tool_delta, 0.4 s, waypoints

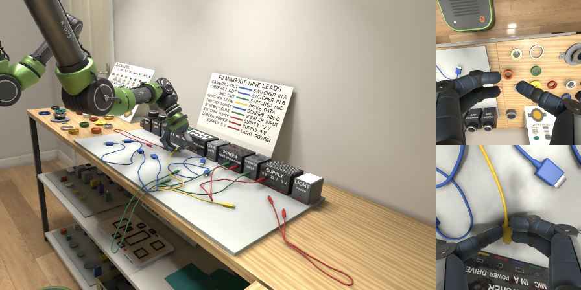R -130 419 1105, 0 100 0, -94 0 34, 9, tips 0 -15 128, 12 10 131, -12 11 131. L -593 217 1284, 0 100 0, -55 0 83, 20, tips 0 19 130, 12 -18 131, -12 -18 131. Base. Camera 447, 2 33 95, 100 -7 0

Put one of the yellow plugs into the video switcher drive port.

R500499474500500500491t500503499i500497498m500497498 L500500500500500500501t500500499i500500500m500500500 B500500500
